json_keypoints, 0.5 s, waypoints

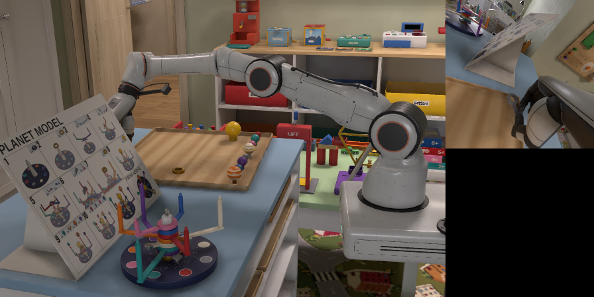R 819 -111 34, 3 7 -100, 46 89 7, 0, tips 24 53 154, 26 77 156, 9 61 96, -14 58 86, -30 58 77. Base. Camera 268 1311 590, 16 -93 -33, -99 -16 -2
{"arm": {"points": [815.3, -119.0, 153.3, 814.0, -120.0, 32.9, 823.1, -102.2, 34.3], "thumb": [24.5, 52.6, 153.9], "index": [26.2, 77.4, 156.2], "middle": [9.4, 61.2, 96.0], "ring": [-14.0, 57.8, 85.5], "little": [-29.9, 57.6, 77.2]}, "base": [0.0, 0.0, 0.000]}

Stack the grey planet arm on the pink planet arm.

{"arm": {"points": [793.6, -112.4, 213.5, 792.2, -113.2, 93.1, 803.3, -96.7, 94.5], "thumb": [26.0, 61.3, 150.3], "index": [27.8, 68.8, 151.7], "middle": [9.4, 63.1, 89.6], "ring": [-13.9, 59.1, 80.6], "little": [-30.2, 59.0, 73.1]}}
